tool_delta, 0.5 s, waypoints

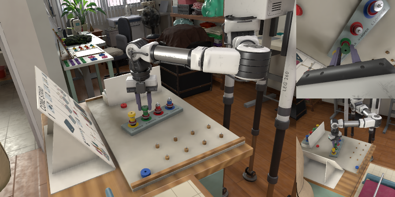R -55 419 797, 0 100 0, 100 0 -9, 28. Base. Camera 501, -4 44 90, 99 10 0

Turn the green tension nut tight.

R500500499500499639472 B500500500
